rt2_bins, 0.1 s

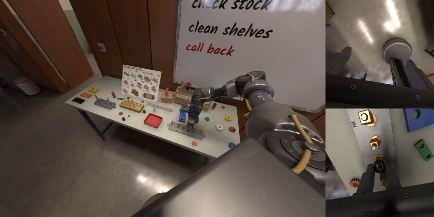R 443 -437 63, 0 0 -100, 65 -76 0, 22. L 466 429 470, 0 0 -100, 0 -100 0, 110. Base. Head -28 46. Camera 122 -38 748, 61 -33 -72, -47 -88 0

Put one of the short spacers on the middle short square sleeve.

0 128 128 122 128 128 128 224 128 128 128 128 128 128 0 128 128 128 128 128
